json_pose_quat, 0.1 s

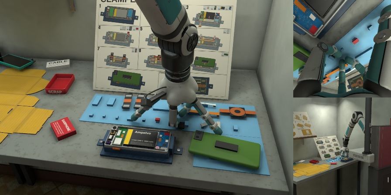R 637 -97 9, 13 2 -99, 98 13 13, 13, tips 0 -15 133, 113 -37 129, 9 12 132, -9 12 132, -113 -37 129. Base. Camera 81 -281 485, 74 37 -57, 42 -91 -4
{"arm": {"position": [0.637, -0.097, 0.009], "rotation": [0.040, 0.657, 0.751, 0.049], "gripper": 0.013, "thumb": [0.000, -0.015, 0.133], "index": [0.113, -0.037, 0.129], "middle": [0.009, 0.012, 0.132], "ring": [-0.009, 0.012, 0.132], "little": [-0.113, -0.037, 0.129]}, "base": [0.000, 0.000, 0.000]}

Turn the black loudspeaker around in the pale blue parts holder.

{"arm": {"position": [0.637, -0.097, 0.004], "gripper": 0.014, "index": [0.113, -0.036, 0.129], "ring": [-0.009, 0.011, 0.132], "little": [-0.114, -0.037, 0.129]}}
